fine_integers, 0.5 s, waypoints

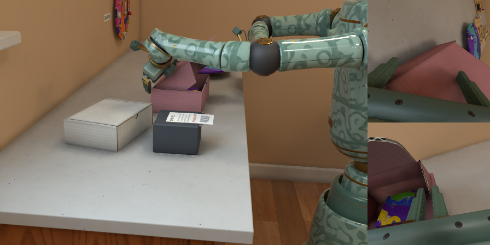R 584 -111 968, 96 -5 -26, -7 -100 -3, 14. L 708 45 950, 11 -78 -61, -57 -55 60, 109. Base. Camera 490 1456 1285, 9 -94 -32, -99 -11 3
58353,-11104,96776,24792,-1142,19048,1372,70775,4468,94988,21831,-6288,4535,10852,0,0,0

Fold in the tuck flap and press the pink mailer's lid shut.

56094,-13832,98371,24036,-1050,17948,672,70664,4447,94844,21861,-6356,4530,10849,-3,-8,0
